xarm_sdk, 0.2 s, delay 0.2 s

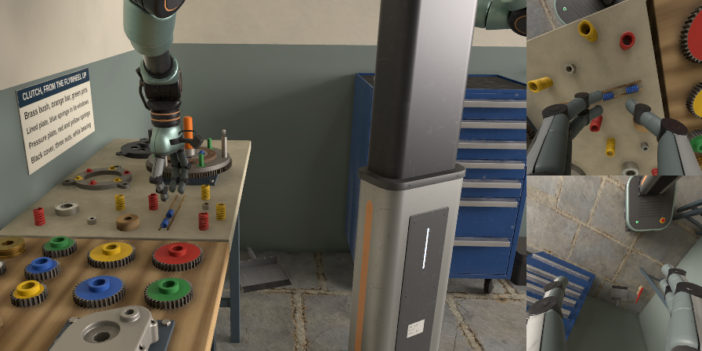R 301 -338 227, 0 0 -100, 0 100 0, 126, tips 0 -75 146, 12 74 147, -12 74 147. L 186 409 72, 2 -2 -100, -64 77 -3, 31, tips 0 25 146, 12 -23 147, -12 -23 147. Base. Camera -804 709 455, 83 -45 -32, -47 -88 1
right.set_servo_cartesian([300.9, -338.2, 227.4, -179.9, 0.1, 180.0])
right.set_gripper_position(850)
right.move_thumb(0.0, -74.9, 145.6)
right.move_index(11.5, 73.7, 146.7)
right.move_middle(-11.5, 73.7, 146.7)
left.set_servo_cartesian([185.8, 408.6, 72.2, -178.5, 0.1, -140.3])
left.set_gripper_position(208)
left.move_thumb(0.0, 24.6, 145.8)
left.move_index(11.5, -23.4, 146.6)
left.move_middle(-11.5, -23.4, 146.6)
base.move(0.0, 0.0, 0.0)

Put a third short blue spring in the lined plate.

right.set_servo_cartesian([300.5, -338.1, 227.5, -179.9, 0.1, 180.0])
right.move_index(11.5, 73.6, 146.8)
right.move_middle(-11.5, 73.6, 146.8)
left.set_servo_cartesian([156.7, 426.7, 44.4, -178.4, 0.2, -138.4])
left.set_gripper_position(207)
left.move_thumb(0.0, 24.9, 145.8)
left.move_index(11.5, -23.1, 146.6)
left.move_middle(-11.5, -23.5, 146.5)
